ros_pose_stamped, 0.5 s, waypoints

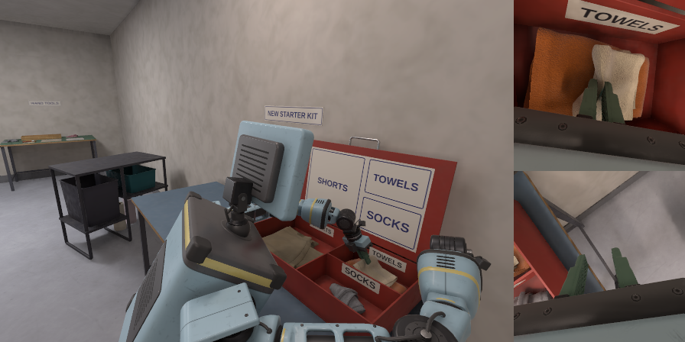R 687 -235 1014, 34 0 -94, 1 -100 1, 36. L 716 147 911, 44 -21 -88, 16 -94 30, 9. Base. Camera -3 -650 1561, 27 93 -26, 96 -27 1
right_pose: {position: {x: 0.6869, y: -0.2346, z: 1.0143}, orientation: {x: 0.985, y: 0.004, z: 0.174, w: 0.003}}
right_gripper: {position: 0.0362}
left_pose: {position: {x: 0.7159, y: 0.1472, z: 0.9114}, orientation: {x: 0.962, y: 0.111, z: 0.211, w: 0.131}}
left_gripper: {position: 0.0086}
base: {forward: 0.0000, left: 0.0000, turn_left: 0.000}

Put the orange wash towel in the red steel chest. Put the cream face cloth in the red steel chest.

right_pose: {position: {x: 0.6870, y: -0.2343, z: 1.0146}, orientation: {x: 0.985, y: 0.004, z: 0.174, w: 0.003}}
left_pose: {position: {x: 0.7113, y: 0.1587, z: 0.8909}, orientation: {x: 0.965, y: 0.116, z: 0.209, w: 0.108}}
left_gripper: {position: 0.0065}
